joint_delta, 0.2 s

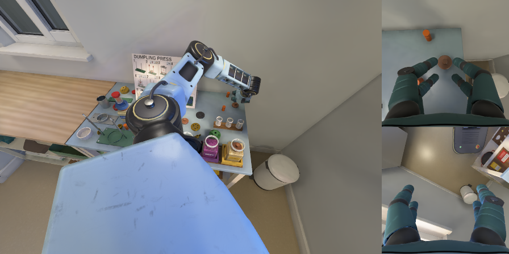R joints 1 110 30 117 -57 106 127, 343 -335 413, 0 0 -100, 0 100 0, 112, tips 19 -66 131, 19 66 131, -19 66 131, -19 -66 131. L joints 92 57 -124 72 -119 54 1, 579 531 93, 31 48 -82, 83 -55 0, 27, tips 19 21 131, 19 -22 131, -19 -21 131, -19 21 131. Torso joints 761. Base. Head 69 54. Camera 79 69 631, 21 55 -81, 93 -36 0

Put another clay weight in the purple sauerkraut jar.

R500499499501499500500500t500500500i500500500m500500500r500500500 L479515503497446443481500i500500500m500500500r500500500 B500500500
